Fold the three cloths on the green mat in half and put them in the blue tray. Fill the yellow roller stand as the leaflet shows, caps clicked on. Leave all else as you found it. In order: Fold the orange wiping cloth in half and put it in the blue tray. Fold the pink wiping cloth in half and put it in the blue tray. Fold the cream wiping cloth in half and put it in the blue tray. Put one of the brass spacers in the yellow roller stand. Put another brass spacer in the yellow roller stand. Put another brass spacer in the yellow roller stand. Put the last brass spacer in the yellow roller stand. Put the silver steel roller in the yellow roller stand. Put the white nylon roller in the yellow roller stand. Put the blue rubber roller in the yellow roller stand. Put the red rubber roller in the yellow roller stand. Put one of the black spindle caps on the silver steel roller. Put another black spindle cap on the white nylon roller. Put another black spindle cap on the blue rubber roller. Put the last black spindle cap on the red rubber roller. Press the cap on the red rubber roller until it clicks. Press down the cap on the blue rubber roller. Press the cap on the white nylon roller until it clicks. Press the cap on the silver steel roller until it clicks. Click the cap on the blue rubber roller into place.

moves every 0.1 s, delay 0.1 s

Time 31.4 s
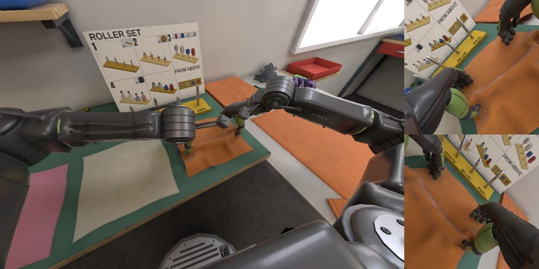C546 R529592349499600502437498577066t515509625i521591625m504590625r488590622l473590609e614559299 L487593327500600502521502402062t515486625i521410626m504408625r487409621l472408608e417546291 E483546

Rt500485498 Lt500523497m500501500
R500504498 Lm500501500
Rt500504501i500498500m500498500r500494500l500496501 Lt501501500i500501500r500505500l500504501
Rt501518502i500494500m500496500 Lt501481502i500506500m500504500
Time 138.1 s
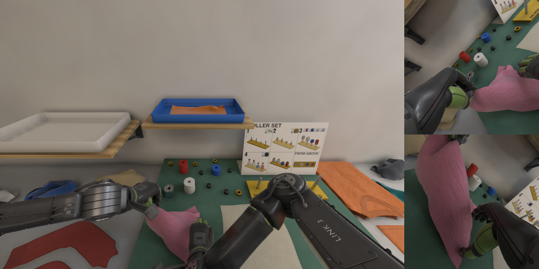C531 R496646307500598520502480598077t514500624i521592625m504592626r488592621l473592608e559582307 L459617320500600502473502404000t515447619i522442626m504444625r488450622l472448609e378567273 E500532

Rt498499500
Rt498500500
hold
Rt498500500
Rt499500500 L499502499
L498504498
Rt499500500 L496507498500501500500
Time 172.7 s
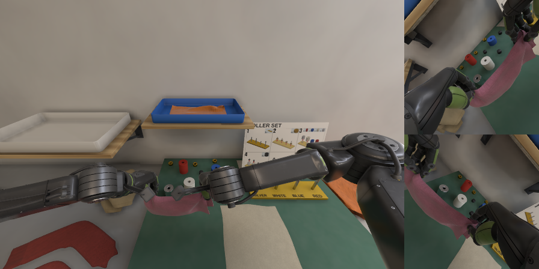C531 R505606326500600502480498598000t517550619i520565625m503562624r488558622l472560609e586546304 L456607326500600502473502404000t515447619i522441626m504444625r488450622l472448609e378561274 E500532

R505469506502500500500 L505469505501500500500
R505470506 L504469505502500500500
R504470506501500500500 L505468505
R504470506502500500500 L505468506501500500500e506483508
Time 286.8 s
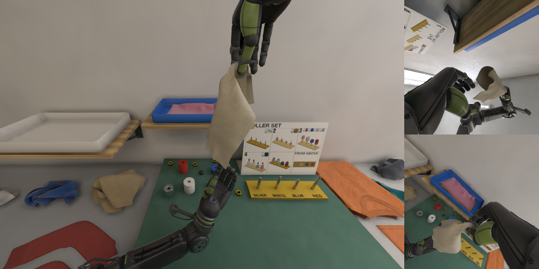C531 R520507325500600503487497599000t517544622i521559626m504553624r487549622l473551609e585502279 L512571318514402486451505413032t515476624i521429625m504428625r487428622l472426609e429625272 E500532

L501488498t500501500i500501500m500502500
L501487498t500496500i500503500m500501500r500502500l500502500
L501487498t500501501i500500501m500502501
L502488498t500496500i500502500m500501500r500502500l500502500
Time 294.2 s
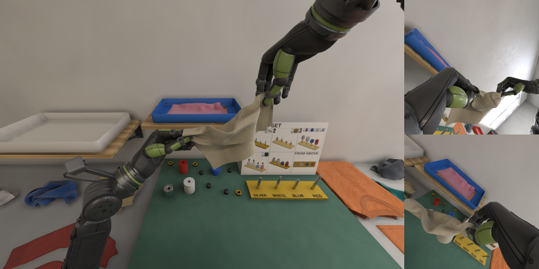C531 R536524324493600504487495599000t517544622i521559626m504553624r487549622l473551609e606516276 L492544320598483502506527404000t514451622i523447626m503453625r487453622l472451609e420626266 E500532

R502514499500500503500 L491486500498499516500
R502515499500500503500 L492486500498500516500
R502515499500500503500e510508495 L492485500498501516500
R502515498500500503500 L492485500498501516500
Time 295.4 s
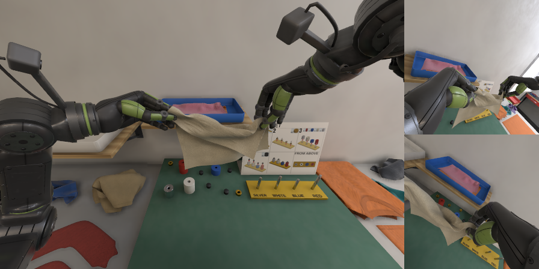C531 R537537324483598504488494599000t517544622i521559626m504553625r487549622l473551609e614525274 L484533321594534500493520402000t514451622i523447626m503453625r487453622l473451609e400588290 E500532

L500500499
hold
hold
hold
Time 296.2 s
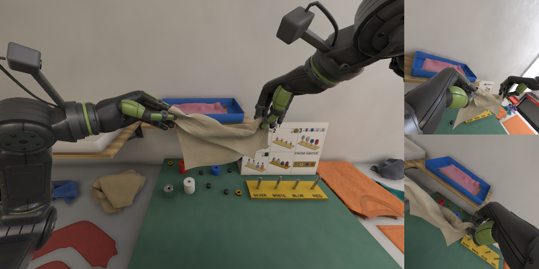C531 R537537324483598504488494599000t517544622i521559626m504553625r487549622l473551609e614525274 L484532321594534500493520402000t514451622i523447626m503453625r487453622l473451609e400588290 E500532

R497510498500500505500 L503499499500499508500
R496514498500500506500 L504497500500499511500
R495517498500499507500 L505496500499499514500
R495518498500499508500 L505496499499499515500
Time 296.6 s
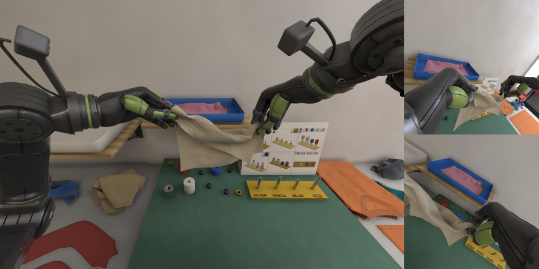C531 R535543324474597504488493599000t517544622i521559626m504553625r487549622l473551609e617530273 L485532321587548501491518402000t514451622i523447626m503453625r487453622l472451609e400578294 E500532

R495517498500500509500 L505497499500499515500
R494517498500500509500 L505497500500499515500
R494518498500500508500 L505496500500499515500
R495518498500500508500 L505497499500499515500
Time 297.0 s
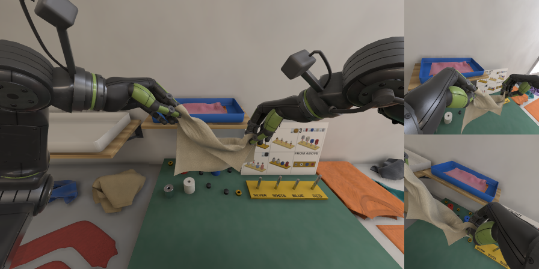C531 R532550324462592503488491599000t517544622i521559626m504553625r487549622l473551609e621536271 L487531322574567502489515402000t514451622i523447626m503453625r487453622l473451609e403564299 E500532

R494517497500500508500 L506497499500499514500
R494518497501500508500 L506497500500499514500
R494518498500500508500 L506497500500499515500e508468503
R494518498500500508500 L506497499499499515500e505464499
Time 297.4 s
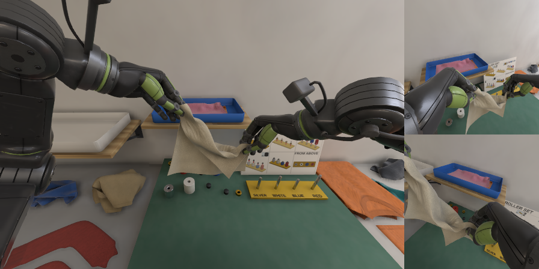C531 R529558323451587504489490599000t517544622i521559626m504553625r487549622l473551609e623543269 L489530322558582503487513402000t514451622i523447627m503453625r487453622l473451609e408551302 E500532

R494517498500500508500 L505497499499499514500e504466497
R495514498500499506500 L504498499500499511500e504474497
R497509498500500504500 L503499499500500508500e503483498
R498505498500500502500 L501500500500500504500
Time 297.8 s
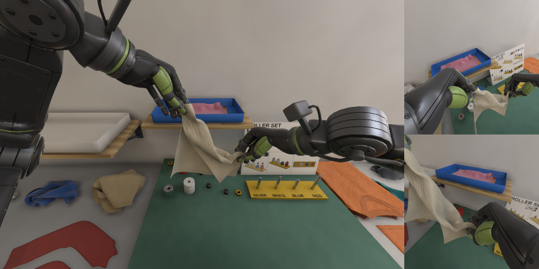C531 R527563323443582503490489599000t517545622i521559626m504553625r487549622l473551609e625547267 L490529322543590502486509401000t514451622i523447627m503453625r487453622l473451609e409540301 E500532

hold
hold
hold
hold
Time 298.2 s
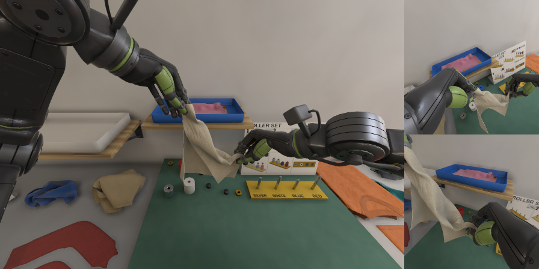C531 R527564323443582503490489599000t517545622i521559626m504553625r487549622l473551609e626547267 L490529323542591503486509401000t514451622i523447627m503453625r487453622l473451609e410539301 E500532

hold
Rt504531481i499476489m500492495r500502500l499503500
Rt501510494i500492496m500504499r499512501l498512501
Rt499483501i500511499m500514500r499524501l498522501
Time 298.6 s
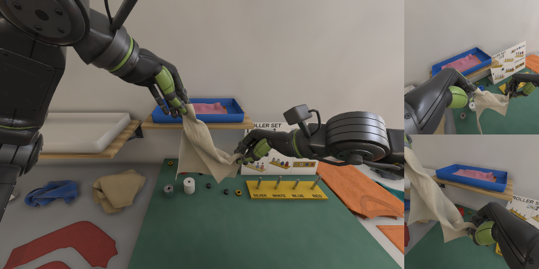C531 R527564323443582503490489599000t517545622i520559626m504554624r487553622l471555610e626547267 L490529323542591503486509401000t514451622i523447627m503453625r487453622l473451609e410539301 E500532

Rt498472503i501518500m500518501r500524500l500522500
Rt498470503i500519500m500519501
Rt499484501i500510500r501507499l502508499
Rt500496500i500502500m500505500
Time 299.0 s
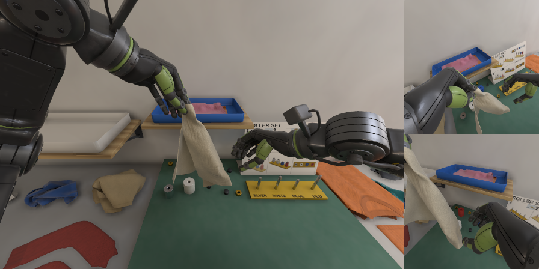C531 R527564323443582503490489599046t515516624i521578625m504576625r487577622l472577610e625547267 L490529323542591503486509401000t514451622i523447627m503453625r487453622l473451609e410539301 E500532

hold
hold
hold
hold
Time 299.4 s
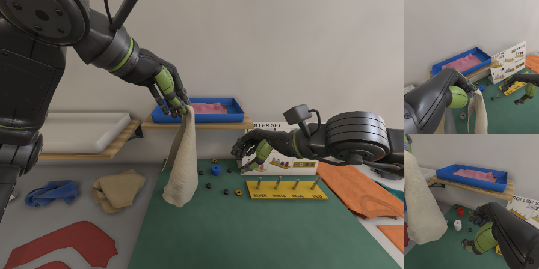C531 R527564323443582503490489599045t515517624i521577625m504577625r487578622l472579609e625547267 L490529323542591503486509401000t514451622i523447627m503453625r487453622l473451609e410539301 E500532

hold
hold
hold
hold
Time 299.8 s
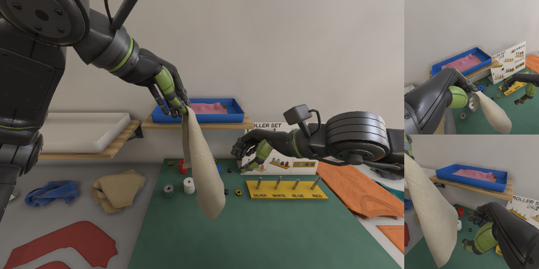C531 R527564323443582503490489599045t515517624i521577625m504577625r487578622l472579609e625547267 L490529323542591503486509401000t514451622i523447627m503453625r487453622l473451609e410539301 E500532

hold
R502504499500500504500 L500500498500500502500e500494498
R504508499500500508500l500501500 L501500498500499504500e501489497
R507511498500501511500 L502500499500499506500e502485496
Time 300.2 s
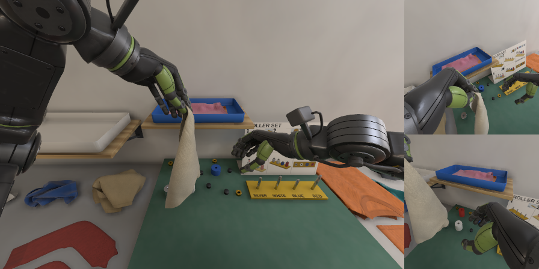C531 R528565323438578503490488599045t515517624i521577625m504577625r487578622l472579609e627549264 L490529323540592503487509401000t514451622i523447627m503453625r487453622l473451609e410537300 E500532

R508513497499501514500t500499500i500501500m500501500r500501500 L503500499500499508500
R508513497499500515500 L502500499500499508500e506483497
R507514498499500515500l500501500 L502501499500498508500
R507514497499500515500 L501501499500498508500e507483496
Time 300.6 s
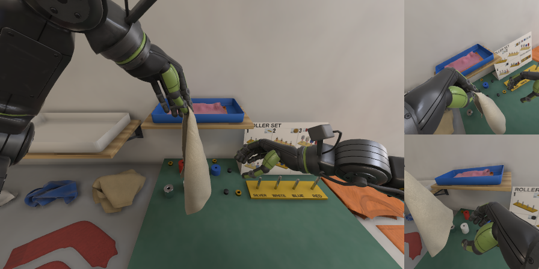C531 R530570323422563503493488599047t515516624i521578625m504578625r487578622l472580609e631556254 L491530323528596503488507401000t514450622i523446627m503453625r487453622l473451609e412530299 E500532

R507514497499500514500m500501500 L502501499500499508500
R507514497499501514500 L502500499500499508500e507484495
R507514498499501514500t500499500i500501500r500501500 L502500499500499508500
R506512498499500512500 L501500499500499507500e507486496
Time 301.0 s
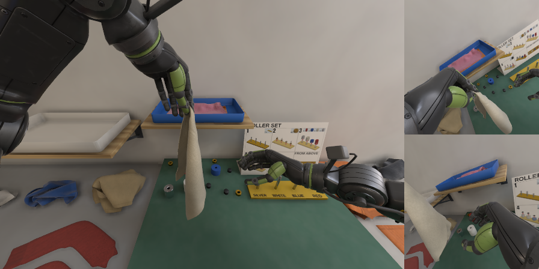C531 R533576322411545502496488599048t515516624i521578625m504579625r487579622l472581609e633559245 L491529323516599503488505401000t514450622i523446627m503453625r487453622l473451609e416523297 E500532

R504510498499500510500 L501501499500499506500
R504509499499500509500 L500501499500499505500e505490496
R503507500500501506500 L500501499501499503500
hold
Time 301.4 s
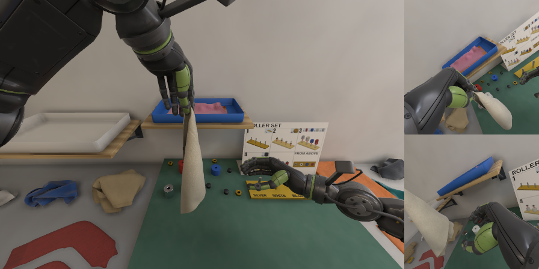C531 R535579322406533502498489599048t515515624i521579625m504579625r487579622l472581609e634561243 L492529323509600504489505401000t514450622i523446627m503453625r487453622l473451609e417519295 E500532

Re500505499 Le499500500
hold
hold
Re500506499 Le500500500
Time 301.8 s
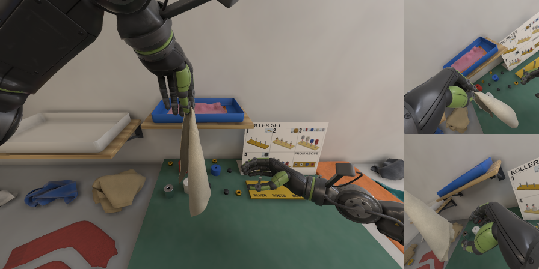C531 R535579322406533502499489599049t515515624i521579625m504579625r487579622l472581609e634562242 L492530323509599504490505401000t514450622i523446627m503453625r487453622l473451609e417519295 E500532

hold
Re499507498
hold
Re499507499
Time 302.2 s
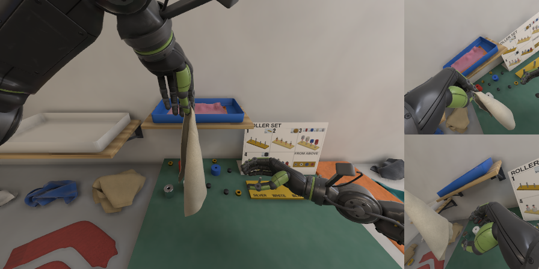C531 R535579322405533502499489599049t515515624i521579625m504579625r487579622l472581609e634565242 L492530323509599504490505401000t514450622i523446627m503453625r487453622l473451609e417519296 E500532

hold
Re499509499
Re498513499
R499501498500499500500e498513499
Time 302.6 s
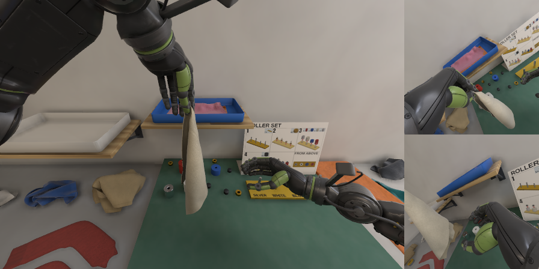C531 R535579322406533502499489599049t515515624i521579625m504579625r487579622l472581609e633569242 L492529323509599504490505401000t514450622i523446627m503453625r487453622l473451609e417519295 E500532

R499500499e498513499
Re497516499
R499500499e496519498
Re495525497
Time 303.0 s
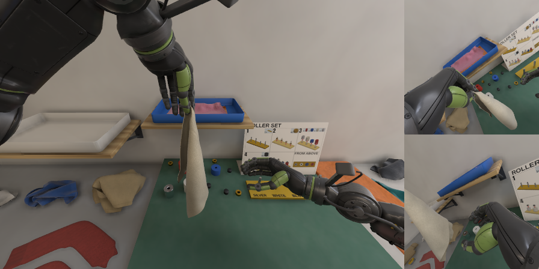C531 R535579322405533502498489599049t515515624i521579625m504579625r487579622l472581609e632576241 L492530323509599504490505401000t514450622i523446627m503453625r487453622l473451609e417519295 E500532

Rl500501500e492529499
R501504499500500504500e490532494 L500500499499500503500
R503510498499500510500e488533487 L501500499499499506500e507490497
R505512498499500511500 L502501499500499507500
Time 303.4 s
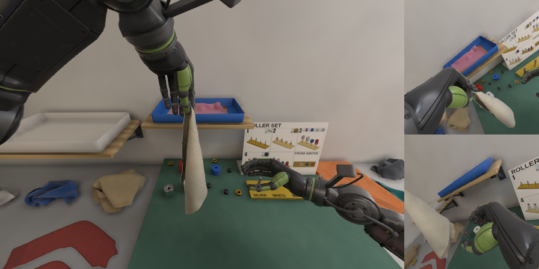C531 R536581321403526501499489599049t515515624i521579625m504579625r487579622l472582609e628590238 L492530323505600503490504401000t514450622i523446627m503453625r487453622l473451609e419517295 E500532

R505509499500501509500 L501501499500500505500e504489494
R502505499500500505500 L500501499500500503500e501492494
R499503499500500502500
hold
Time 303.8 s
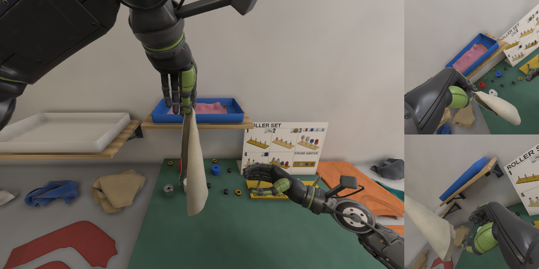C531 R537583321402517502500489599049t515515624i521579625m504579625r487579622l472582609e625597234 L492529323500600503490503401000t514450622i523446627m503453625r487453622l473451609e420514293 E500532

hold
hold
R500500499
hold
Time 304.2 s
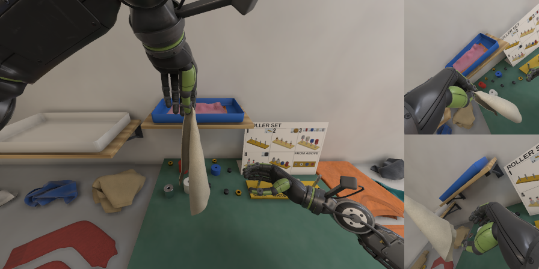C531 R537583321401517502500489599049t515515624i521579625m504579625r487579622l472582609e625597234 L492529323500600503490503401000t514450622i523446627m503453625r487453622l473451609e420514293 E500532

hold
hold
hold
hold
R500502499 L500501499500504500500e495498497
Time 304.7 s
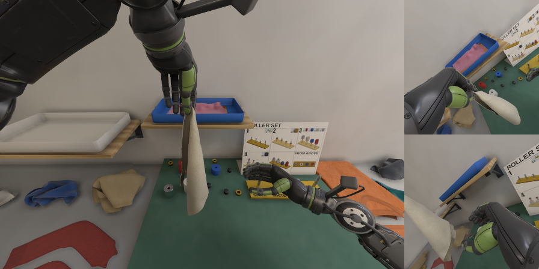C531 R537583321402517502500489599049t515515624i521579625m504579625r487579622l472582609e625597234 L492529323500600503490503401000t514450622i523446627m503453625r487453622l473451609e420514293 E500532

R500503498 L500502499500509500500e491497494
R500504498 L501503499500513500500
R500505497499500501500 L501504499500516501500
R501505498 L502504499500517501500
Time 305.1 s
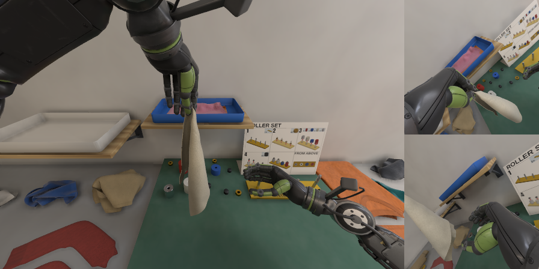C531 R538584321401517502500490599049t515515624i521579625m504579625r487579622l472582609e624598233 L493530323500600503475503403000t514450622i523446627m503453625r487453622l473451609e417515293 E500532

R501505498 L502504499500517500500
R501505497 L502504499500518500500
R500504497l500499500 L501504500500518501500
R500504497 L501504500500517501500
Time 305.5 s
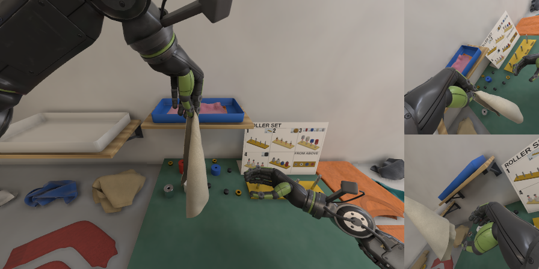C531 R538586320401516502500490600049t515515624i521579625m504579625r487579622l472582609e623600231 L494532323500600503450503413000t514450622i523447627m503453625r487453622l473451609e414521295 E500532

R501505497499500501500 L502504499500517500500e495509503
R501505498 L502504499499517500500
R500504498t500501500i500499500r500499500 L502504499500517500500
R500505497m500499500 L502505499500517500500
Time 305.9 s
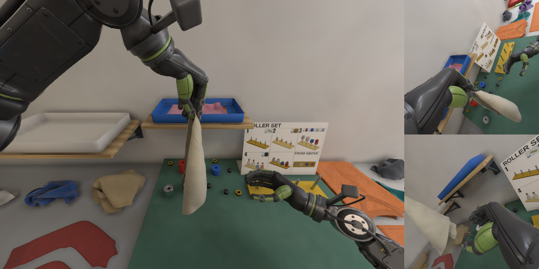C531 R539588319401515502501491600049t515515624i521579625m504579625r487579622l472581609e622601229 L495534323500600502429502429000t514450622i523447627m503453625r487453622l473451609e413525297 E500532

R501505497499500501500 L501504499500518500500
R501504497 L501504499500518500500
R500504497t500501500l500499500 L502504499500517501500
R500505498 L502504499500517501500
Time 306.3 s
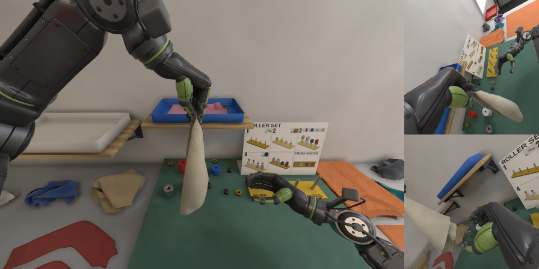C531 R539589318401515502501492600047t515516624i521578625m504578625r487578622l472581609e621603227 L496535323500600502413501451000t514449621i523447626m503453626r487453622l473451609e414530300 E500532

R501505498 L502504499500517500500
R501504497499500501500 L501505499499517500500
R500504497t500501500r500499500 L501505499499517500500
R500505497t501500500i500499500m500499500 L502504499500518500500
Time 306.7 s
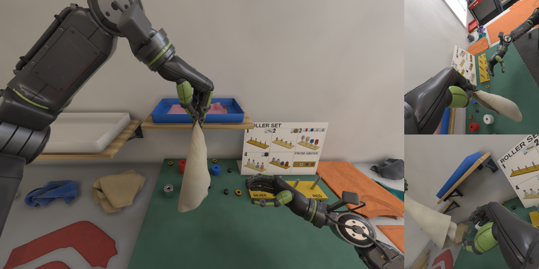C531 R540591317401514502501493600046t515516624i521578625m504578625r487578622l472580609e620604226 L497537323500600501403501475000t514449621i523447626m503453626r487453622l473451609e417535302 E500532

R500505498t501500500 L502504499500518500500
R500504498499500501500t500499500 L501504499500517501500
R500504497t500501500 L501504499500517501500e509503504
R500504497 L502505499500517500500e509503504
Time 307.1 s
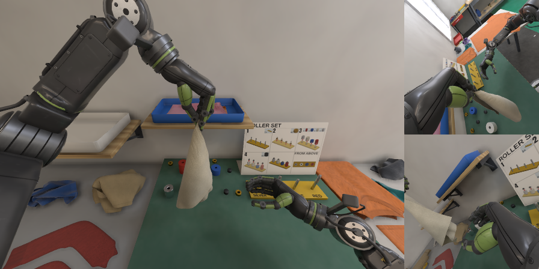C531 R540593317401513502501494600046t515516624i521577625m504577625r487578622l472580609e619605224 L498538323500600501400500501000t514449621i523448626m503452626r487453622l473451609e421537305 E500532

R500505497499500500500 L502505499500517500500
R501505498499500501500 L501504499500517500500
R501504498t500501500r500499500l500499500 L502504499500517500500
R500503497499500501500t499500500i500499500m500499500 L502504498500518501500
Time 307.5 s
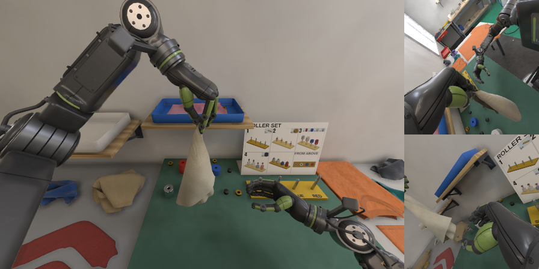C531 R540595316401512501501495600045t515517624i521577625m504577625r487578622l472580609e618607223 L499540323501600501404500527000t514449621i523448626m503452626r487453622l473451609e426539307 E500532

R500504497 L501504498500518501500
R500504497 L501505499500517500500
R500504497499500501500t500501500 L501505499500517500500e511497501
R499504497t501500500 L501504499500517501500e510491499
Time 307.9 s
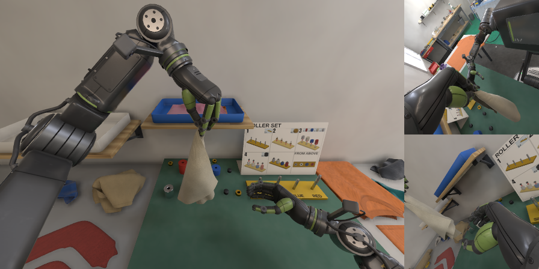C531 R541596315401511501501497600043t515518624i521576625m504576625r488577622l472579609e617608221 L500542323501600501415500552000t514449621i523448626m503452626r487453622l473451609e432539308 E500532

R499504497499500500500t501500500 L501504498500517501500e509490498
R500504497499500500500t500499500 L502504498500518500500e510491498
R500504497499500501500t500501500r500499500l500499500 L501504499500517500500e512491499
R500504498499500501500i500499500 L501504499500517500500e513492499
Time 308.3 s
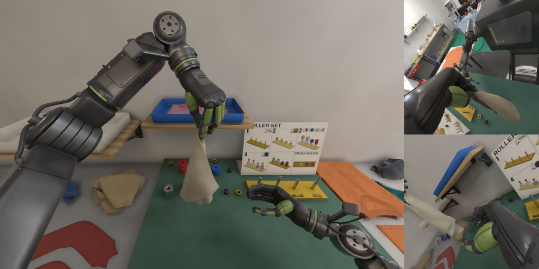C531 R541598314401510501501498600043t515518624i521576625m504576625r488577622l472579609e616608220 L501543323500600500431500573000t514449621i523448626m503452626r487453622l473451609e437535308 E500532

R500504498499500501500t500501500 L501504499500517500500e513491498
R499503498 L501503499500513500500e511491498
R499502498 L500502499500509500500
hold
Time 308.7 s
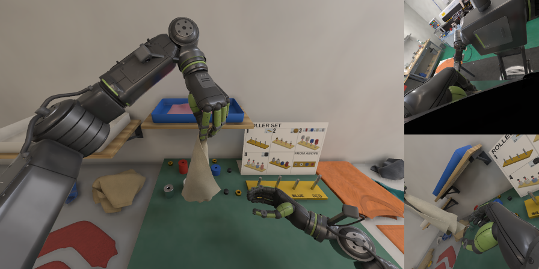C531 R541599314400509501501500600042t515518624i521575625m504576625r488576622l472578609e615609219 L501544323500600500449500586000t514448621i523449626m503452626r487453622l473451609e442532307 E500532

hold
hold
hold
hold
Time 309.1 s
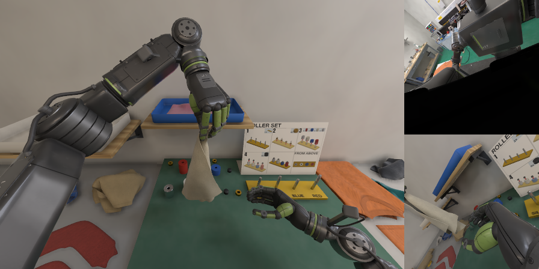C531 R541599314400509501501499600042t515518624i521575625m504576625r488576622l472578609e615609219 L501544323500600500451500587000t514448621i523449626m503452626r487453622l473451609e442532307 E500532

hold
hold
hold
hold
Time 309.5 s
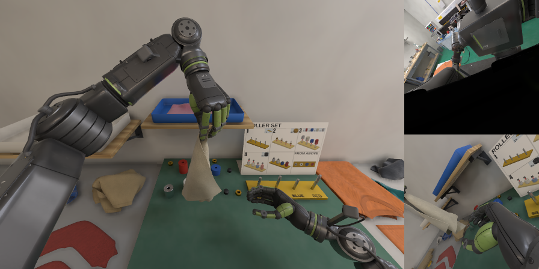C531 R541599314400509501501499600042t515518624i521575625m504576625r488576622l472578609e615609219 L501544323500600500450500587000t514448621i523449626m503452626r487453622l473451609e442532307 E500532

hold
hold
hold
hold
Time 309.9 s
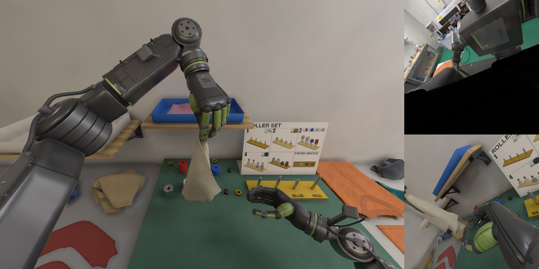C531 R541599314400509501501499600042t515518624i521575625m504576625r488576622l472578609e615609219 L501544323500600500450500587000t514448621i523449626m503452626r487453622l473451609e442532307 E500532

hold
hold
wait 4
R492495504498496499500r500499500l500499500
R485490508497490497500r500498500l500498500
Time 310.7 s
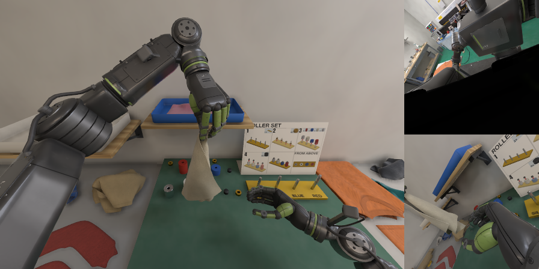C531 R539598314400509498498501600042t515518624i521575625m504576625r488576622l472578609e617608222 L501544323500600500450500587000t514448621i523449626m503452626r487453622l473451609e442532307 E500532

R481486511497486495500t500505499i500497500m500499500 L499501500500501500500
R478484512497485494500t500502500m500497500r500498500l501498500 Le500497499
R477484512497485494500t500508499i500496500
R478487509497487494500t499501500i500499500m500497500r500498500l500498500
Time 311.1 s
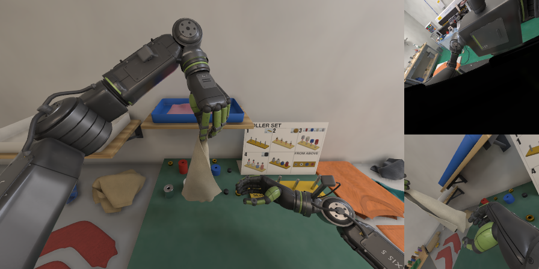C531 R530592319404516476476507597035t516522624i521572625m504574625r488573622l473576609e619604243 L501545323500600500451500587000t514448621i523449626m503452626r487453622l473451609e442531307 E500532

R479489507498490495500t500505500i500497500
R481492505499493497500t500498501i500499500m500498500r500498500l500498500
R483496503500496499500t500502500i500497500m500499500r500499500
R485499501t500499500i500499500r500499500
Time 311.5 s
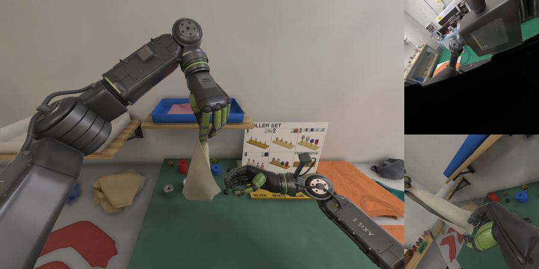C531 R522588321409520464465510593031t515524624i521570625m504571625r488571622l472574609e615604256 L501545323500600500451500587000t514448621i523449626m503452626r487453622l473451609e442531307 E500532

R486500499500500500500t500499500i500501500m500499500l500499500
R486501497t500499500i500499500m500501500r500499500l500499500
R487502495i500499500m500498500r500499500l500499500
R487502493i500499500m500501500r500498500l500498500
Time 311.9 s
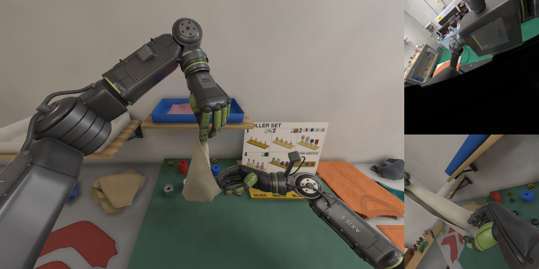C531 R517589320409520464465510593031t515524624i521569625m504571625r488570622l472573609e613605259 L501545323500600500451500587000t514448621i523449626m503452626r487453622l473451609e442531307 E500532

R488503492t500505500i500498500m500499500r500499500
R490505491t500499500i500499500r500499500
R492504492t500505499i500497499m500498500r500495500l500495500
R495504494t500499500i500501500m500498500r500499500l500500499
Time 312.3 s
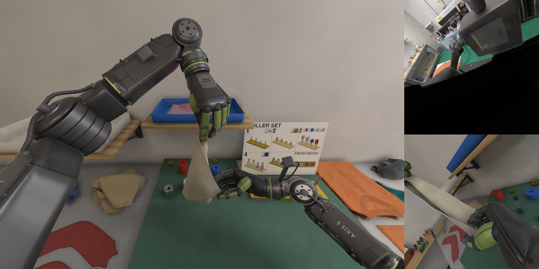C531 R512590317409520464465510593027t515526624i521567625m504570625r488568622l472570609e612606259 L501545323500600500451500587000t514448621i523449626m503452626r487453622l473451609e442531307 E500532

Rr500501500l500501500
R499501498
hold
hold
